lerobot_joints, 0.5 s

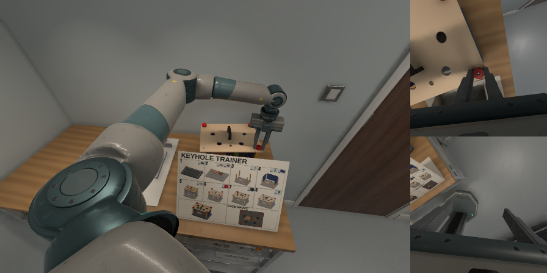R joints 130 47 -99 116 -57 97 -112, 467 -234 502, 0 0 -100, 0 -100 0, 128. L joints 89 43 -96 89 -91 82 79, 665 288 186, 0 0 -100, 54 -84 0, 26. Torso joints 839. Base. Head 47 41. Camera 113 62 722, 51 56 -66, 74 -68 0
{"right_j1.pos": 130.2, "right_j2.pos": 47.4, "right_j3.pos": -99.1, "right_j4.pos": 115.8, "right_j5.pos": -56.7, "right_j6.pos": 96.9, "right_j7.pos": -111.7, "right_grip.pos": 100, "left_j1.pos": 88.5, "left_j2.pos": 42.8, "left_j3.pos": -96.4, "left_j4.pos": 88.8, "left_j5.pos": -90.9, "left_j6.pos": 82.5, "left_j7.pos": 78.7, "left_grip.pos": 21, "t1.pos": 838.9, "forward.pos": 0.0, "left.pos": 0.0, "turn_left.pos": 0.0, "pan.pos": 47.4, "tilt.pos": 41.0}

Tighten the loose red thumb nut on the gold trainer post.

{"right_j1.pos": 130.2, "right_j2.pos": 47.3, "right_j3.pos": -98.2, "right_j4.pos": 115.1, "right_j5.pos": -56.4, "right_j6.pos": 97.8, "right_j7.pos": -111.7, "right_grip.pos": 100, "left_j1.pos": 89.8, "left_j2.pos": 42.8, "left_j3.pos": -97.6, "left_j4.pos": 88.8, "left_j5.pos": -89.8, "left_j6.pos": 82.2, "left_j7.pos": 8.4, "left_grip.pos": 0, "t1.pos": 832.5, "forward.pos": 0.0, "left.pos": 0.0, "turn_left.pos": 0.0, "pan.pos": 47.4, "tilt.pos": 41.0}
